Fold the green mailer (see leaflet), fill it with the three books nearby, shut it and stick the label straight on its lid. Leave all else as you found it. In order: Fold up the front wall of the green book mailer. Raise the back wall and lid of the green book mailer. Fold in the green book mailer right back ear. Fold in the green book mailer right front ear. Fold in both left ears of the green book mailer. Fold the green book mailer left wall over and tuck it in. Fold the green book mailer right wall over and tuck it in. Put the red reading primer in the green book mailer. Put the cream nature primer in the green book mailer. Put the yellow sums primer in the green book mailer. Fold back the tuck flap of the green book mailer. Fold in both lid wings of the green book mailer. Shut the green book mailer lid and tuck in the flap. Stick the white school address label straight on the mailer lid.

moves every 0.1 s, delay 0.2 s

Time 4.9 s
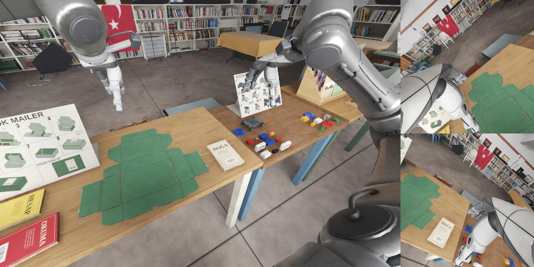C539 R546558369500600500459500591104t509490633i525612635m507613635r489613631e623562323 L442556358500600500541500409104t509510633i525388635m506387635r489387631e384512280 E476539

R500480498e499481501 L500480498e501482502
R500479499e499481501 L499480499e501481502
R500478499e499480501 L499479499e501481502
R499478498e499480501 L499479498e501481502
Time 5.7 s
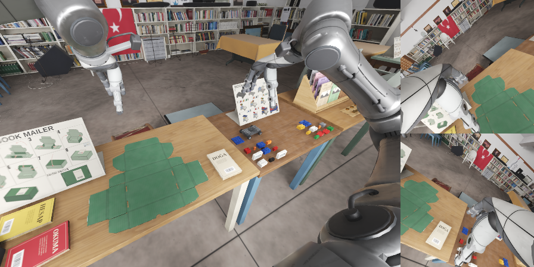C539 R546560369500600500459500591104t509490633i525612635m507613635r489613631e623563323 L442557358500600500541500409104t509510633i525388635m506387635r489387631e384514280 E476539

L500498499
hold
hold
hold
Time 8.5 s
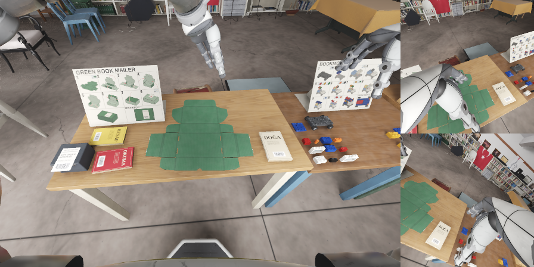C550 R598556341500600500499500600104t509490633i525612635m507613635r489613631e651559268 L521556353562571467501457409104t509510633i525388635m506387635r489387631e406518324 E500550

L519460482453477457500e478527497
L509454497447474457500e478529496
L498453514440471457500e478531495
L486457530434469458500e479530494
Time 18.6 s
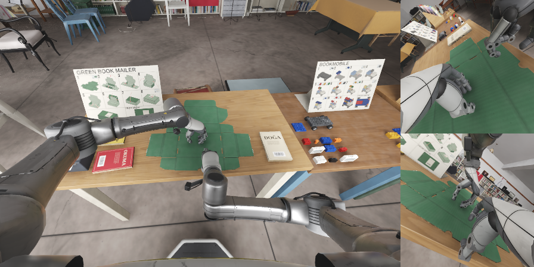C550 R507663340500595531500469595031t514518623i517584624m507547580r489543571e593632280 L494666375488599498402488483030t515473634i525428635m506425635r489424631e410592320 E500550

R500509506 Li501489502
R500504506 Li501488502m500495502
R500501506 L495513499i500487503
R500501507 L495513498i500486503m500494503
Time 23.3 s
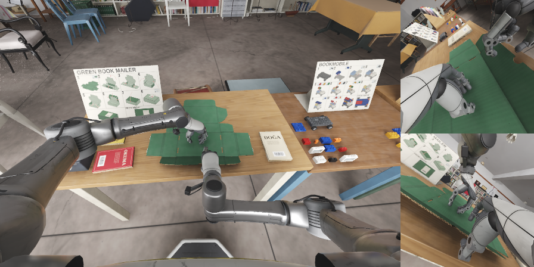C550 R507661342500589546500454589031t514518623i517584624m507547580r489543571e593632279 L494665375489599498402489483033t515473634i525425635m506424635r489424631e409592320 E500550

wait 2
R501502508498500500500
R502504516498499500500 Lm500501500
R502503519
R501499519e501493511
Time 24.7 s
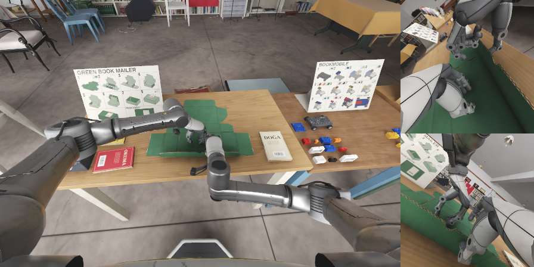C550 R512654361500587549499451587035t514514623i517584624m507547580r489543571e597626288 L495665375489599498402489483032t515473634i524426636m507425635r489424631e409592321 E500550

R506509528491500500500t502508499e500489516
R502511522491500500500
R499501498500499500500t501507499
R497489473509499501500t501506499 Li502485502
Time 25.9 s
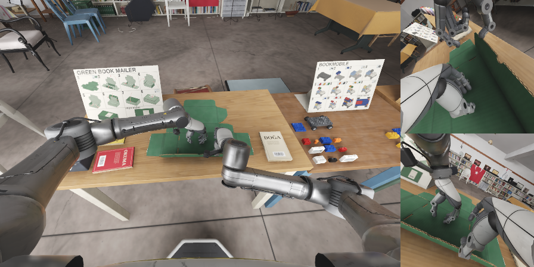C550 R519645357480596520505481598028t515521623i517584624m507547580r489543571e609618289 L495665375489599498402489483032t515473634i525425635m507425635r489424631e409592320 E500550

R525477520487501514500
R524478519487501514500
R524478519487501514500
R523479519488501513500
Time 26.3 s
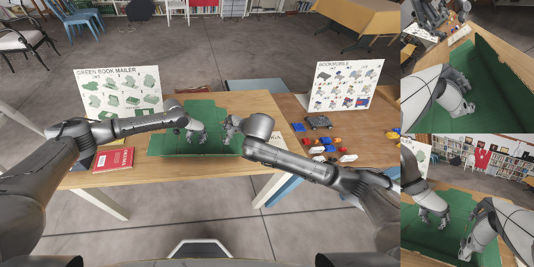C550 R528635365460592501508502600031t514518623i517584624m507547580r489543571e619607290 L494665374489599498402489483032t515473634i525425635m507425635r489424631e409592320 E500550

R514487512492501508500
R505495504
hold
R499500500500500500500
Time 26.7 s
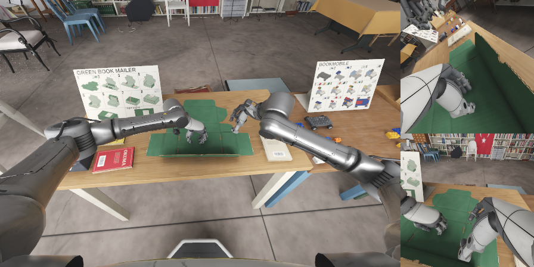C550 R534629369449585491508515599031t514518623i517584624m507547580r489543571e625600291 L494665374489599498402489483032t515473634i525426635m507425635r489424631e409592320 E500550

hold
hold
Li501484502
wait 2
R499501500
hold
R499500500
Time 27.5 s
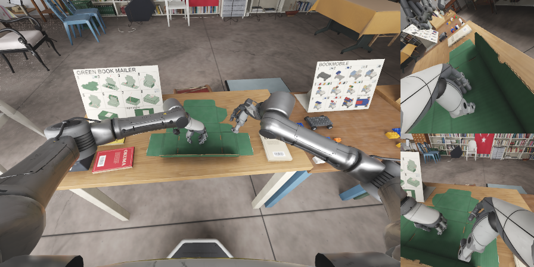C550 R534629369449585491508515599031t514518623i517584624m507547580r489543571e625600291 L494665374489599498402489483032t515473634i525425635m507425635r489424631e409592320 E500550

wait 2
Rt500499501i500501502m500500501
Rt499495506i501507508m499501513r500499505
Rt497485510i503518511m498512534r499502528
Rt496479509i504524508m499544550r498523552
Rt496479504i506519503m500557541r497562553 Li501483502
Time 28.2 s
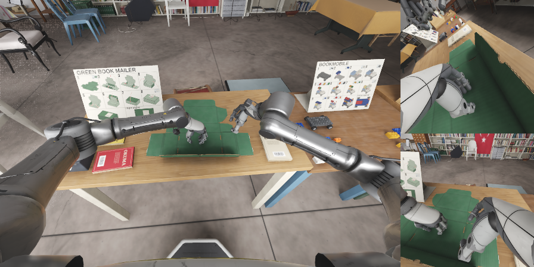C550 R534629369449585491508515599037t513515627i517589630m506547588r489542574e624600291 L494665374489599498402489483032t515473634i525425635m507425635r489424631e409592320 E500550

Ri506509500m502547519r499561531
Rm502525502r501545507
Rt500497500i502500500m501513500r502519498
hold
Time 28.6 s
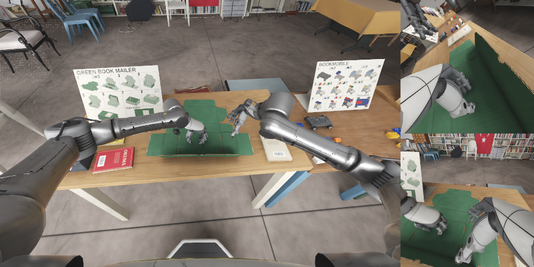C550 R534629369449585491508515599100t509492633i524612635m506603636r487600633e624600291 L494665374489599498402489483032t515473634i525425635m507425635r489424631e409592320 E500550

Rm500504500
R499501503498503501500 L495505496499496502500i502483502
R497502509493509503500e492501509 L491491492499489499500
R495502512490513504500e487501514 L490478489499484496500
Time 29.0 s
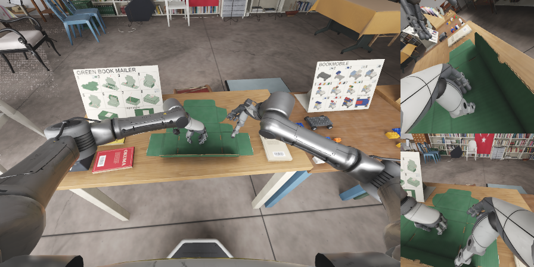C550 R534629369448585491510516598104t509490633i525612635m507613635r489613631e624600291 L494665374489599497402489481033t515473634i525423636m507425635r489424631e408592320 E500550

R495501511489515504500 L490467489499482495500i500503499
R495501510490515504500 L490464487499482495500i499513499
R496502510490515504500 L491465488499482494500i498514498
R496503511489515504500 L492470488500482494500i499510499
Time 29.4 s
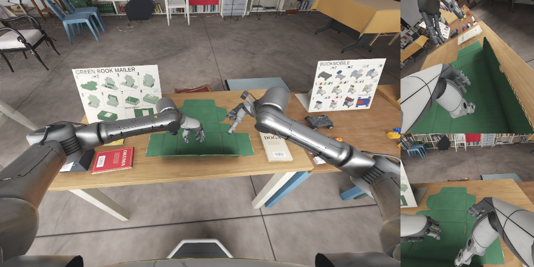C550 R532630373441580489526531592104t509490633i525612635m507613635r489613631e619601295 L491656369496600494408494461038t515473634i526413637m507425635r489424631e396592312 E500550

R496503513489515504500 L493477486500482494500
R496502513490515504500 L495486483501482495500
R495502511490515504500 L497492481502482495500
R496502511489515504500 L499496480503482496500
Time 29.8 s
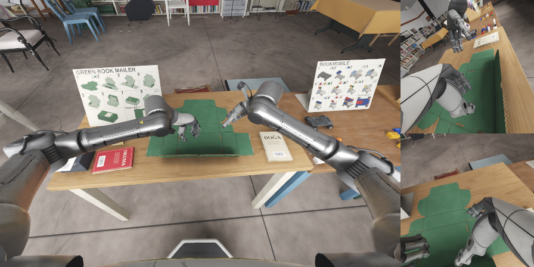C550 R530631379434574491542547578104t509490633i525612635m507613635r489613631e612603300 L488644364506600494422501438032t515473634i525425636m507425635r489424631e389596304 E500550

R496502511489515504500 L500498479503482496500
R496503511490515504500 L500498480503482496500
R496502511490515504500 L500498480503482496500
R496502512489515504500 L500498479503482496500e508528476
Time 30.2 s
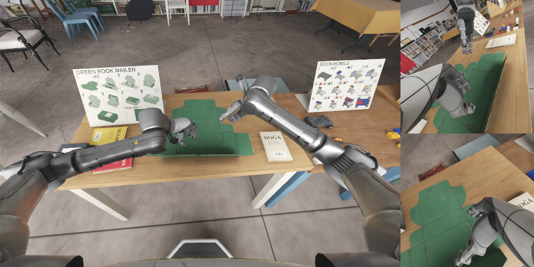C550 R528632385427568495554562558104t509490633i525612635m507613635r489613631e605604305 L488643356513599501441509420032t515473634i525425636m507425635r489424631e388609293 E500550

R496503511489515504500 L500498479503481496500e511527476
R496502511490515503500 L500499480503481496500e514528476
R495502511490515504500 L500499480503482496500
R496502511489515504500 L500503482503483497500
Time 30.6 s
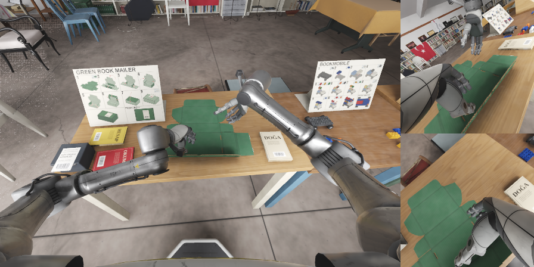C550 R526633390422563501560573534104t509490633i525612635m507613635r489613631e598604309 L488642348519598510466516407032t515473634i525425636m507425635r489424631e393621282 E500550

R496501511489514504500e484494512 L500511488503484497500
R495503511489515504500e483494512 L500521496502488498500
R493506512490515504500 L500529506501494499500
R488516513492512503500 L500531512
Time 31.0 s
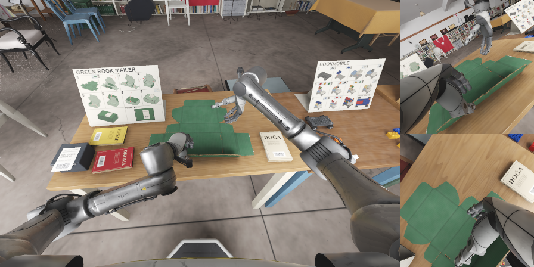C550 R524634396419559508559580508104t509490633i525612635m507613635r489613631e591603314 L488645343521596518490521403032t515473634i525425636m507425635r489424631e399631272 E500550

R481531514495507502500 L500528512
R479538512 L499520508
R485536507 L499509503
R492529503501501499500
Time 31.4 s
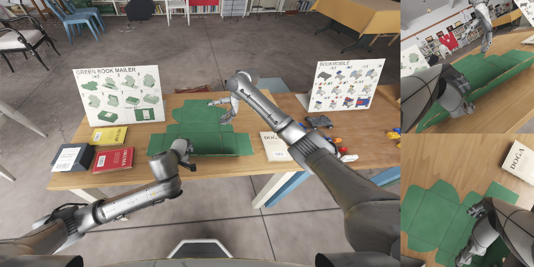C550 R518644402418556513555583490104t509490633i525612635m507613635r489613631e580604317 L488657348520596519493521402032t515473634i525425636m507425635r489424631e401633269 E500550

R497522500
R500515499
hold
Ri501505498m500503500r500501500
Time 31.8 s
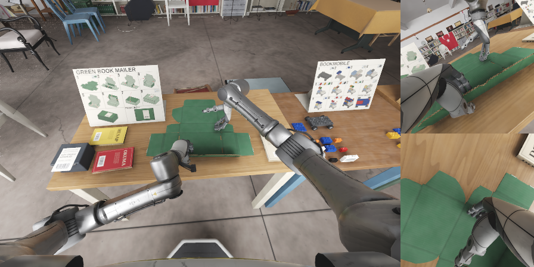C550 R515655404419557514556582490104t509490633i524609636m506611635r489613631e576606317 L488659348520596519493521403032t515473634i525425636m507425635r489424631e401633269 E500550

Ri501507498m500504500
Ri501508498m500506500r500503500
Ri501509497
Ri501510496m500507499r500503499
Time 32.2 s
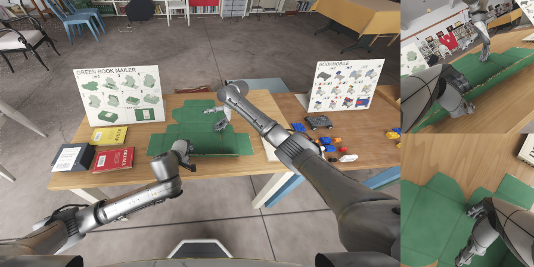C550 R515655405420558514557582490102t509490633i524607636m506609636r488611632e575605317 L488659349520596519493521403032t515473634i525425636m507425635r489424631e401633270 E500550

Ri501511496r500504499 L500500501e498497505
Ri501512496m501508499 Le498497505
Ri501513495
Ri502513495m501509499 L500499500
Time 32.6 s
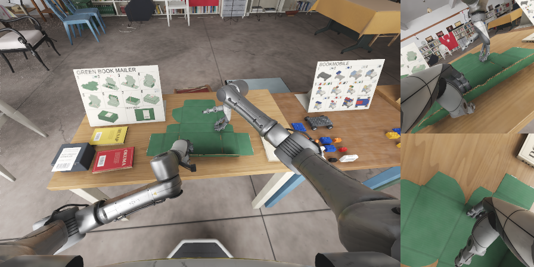C550 R515655405420558514557582490102t509490633i524608636m506610635r488612632e575605318 L488659349520596519493521403032t515473634i525425636m507425635r489424631e401632271 E500550

R500506498i502513495r500504499
Ri502514495 Li500502500m500502500r500502500
Ri502514494m501509499 Lt501496500i500506500m500505500r500505500
Ri502514494 Lr500505500
Ri502514494r500503499 Lt501496500i500506500m500505500r500505500
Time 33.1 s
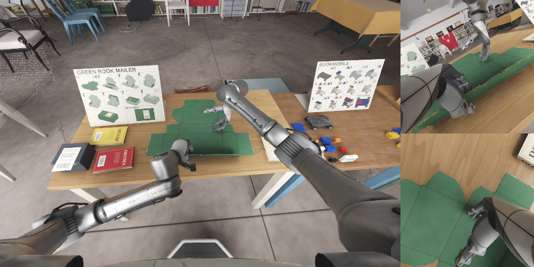C550 R515655405420558514557582490104t509490633i525610636m506611636r489613632e575605318 L488659349520596519493521403031t515473634i525426636m507426635r489426631e401632271 E500550

Rm501509498 Lt501496500i500506500m500505500r500505500
Li500506500m500505500r500505500
Ri501512495m500510498r500503499 Lt501497500i500506500m500505500r500505500
Ri501510497 Lt501497500i500506500m500505500r500505500
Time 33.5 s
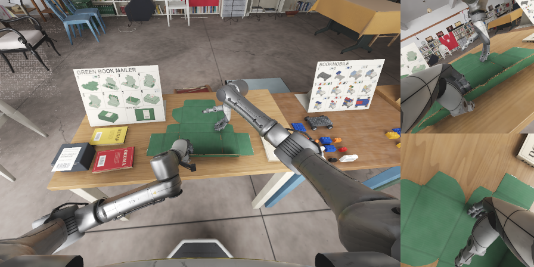C550 R515655405420558514557582490104t509490633i525611634m507611635r489614631e575605318 L488659349520596519493521403018t515468634i525434636m507433635r489432631e401632271 E500550

Ri501508498 Lt501496500i500506500m500505500r500505500
Ri501505499 Li500506500m500505500r500505500
Ri501503499m501511498 Lt501496500i500505499m500505500r500505500
Ri501502500 Lt501496500m500505500r500505500
